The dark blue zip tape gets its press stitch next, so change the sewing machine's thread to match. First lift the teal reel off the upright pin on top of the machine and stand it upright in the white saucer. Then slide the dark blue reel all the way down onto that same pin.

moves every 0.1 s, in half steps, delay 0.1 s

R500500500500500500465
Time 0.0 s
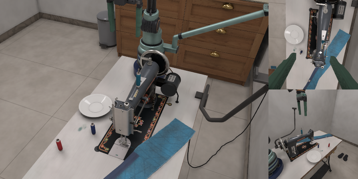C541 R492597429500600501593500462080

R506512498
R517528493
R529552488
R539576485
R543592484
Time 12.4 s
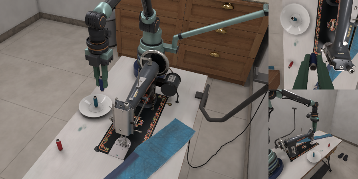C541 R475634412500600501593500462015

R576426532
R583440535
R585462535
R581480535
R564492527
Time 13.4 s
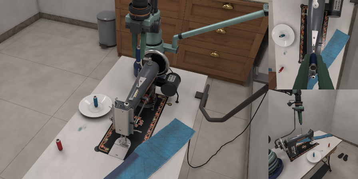C541 R504617425500600501593500462015

hold
hold
R500514500
R500528498
R498532498
R500528500
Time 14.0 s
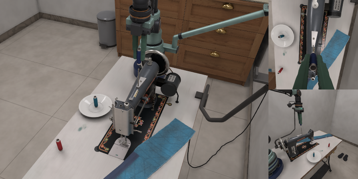C541 R504621425500600501593500462015

R500526500
R500524498
R500528500
R500532500
R500544500
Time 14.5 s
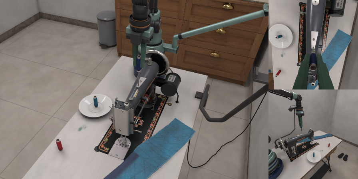C541 R504628425500600501593500462015

R500552500
R500550500
R500544500
R500536500
R500528500
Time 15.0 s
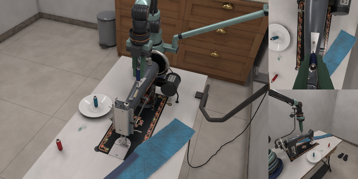C541 R504641425500600501593500462015

R500520500
R500514500
R500508500
hold
hold
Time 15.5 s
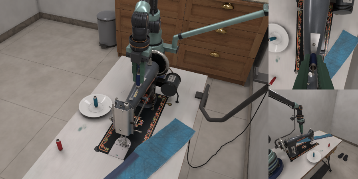C541 R504644425500600501593500462015

R500504500500500500530
hold
hold
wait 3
R500488500
R500468500
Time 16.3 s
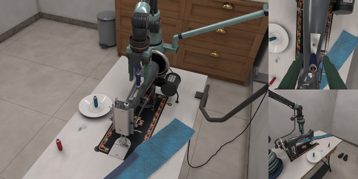C541 R504645425500600501593500462045

R500440500
R500416500
R500400500
R500396502500500500500
R500408502
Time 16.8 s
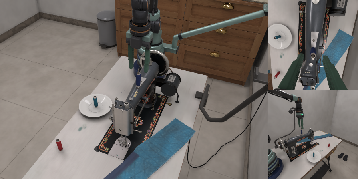C541 R504625425500600501593500462045

R500430502
R500458500
hold
hold
hold
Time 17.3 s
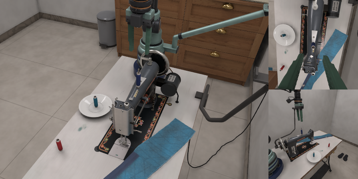C541 R504612425500600501593500462045

R500500500
hold
hold
hold
hold
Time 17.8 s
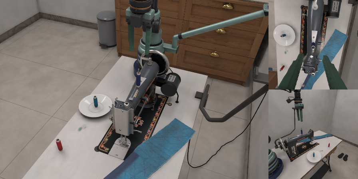C541 R504612425500600501593500462045

hold
hold
hold
hold
hold
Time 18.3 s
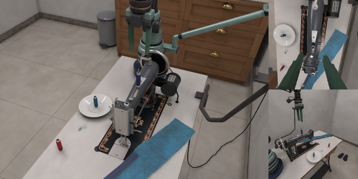C541 R504612425500600501593500462045

done
